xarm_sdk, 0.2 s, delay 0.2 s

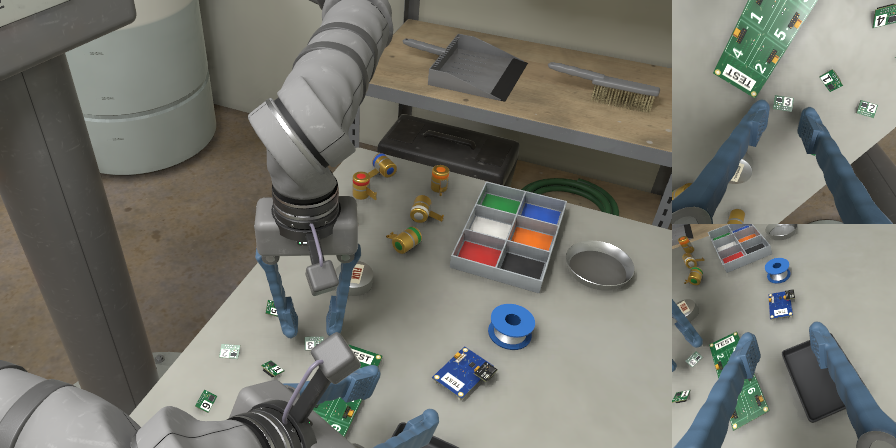R 699 -101 88, 12 84 -53, 99 -14 0, 54. L 547 -27 37, 0 0 -100, -79 -61 0, 32. Camera 878 -421 613, -46 61 -65, 80 59 -1
right.set_servo_cartesian([699.0, -101.4, 87.6, 179.9, -58.1, 81.7])
right.set_gripper_position(367)
left.set_servo_cartesian([547.0, -26.9, 36.7, -179.9, 0.2, -52.6])
left.set_gripper_position(218)

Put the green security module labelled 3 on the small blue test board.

left.set_servo_cartesian([547.2, -25.7, 15.4, -179.9, 0.2, -52.6])
left.set_gripper_position(191)
